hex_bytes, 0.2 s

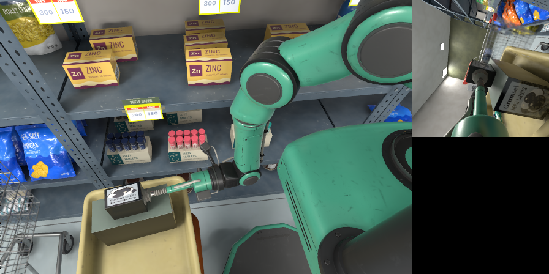R -159 578 259, -97 3 -26, -6 94 34, 40. Camera 1480, 0 79 61, 100 0 0

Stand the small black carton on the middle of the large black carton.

8187A177379C7D87FE000
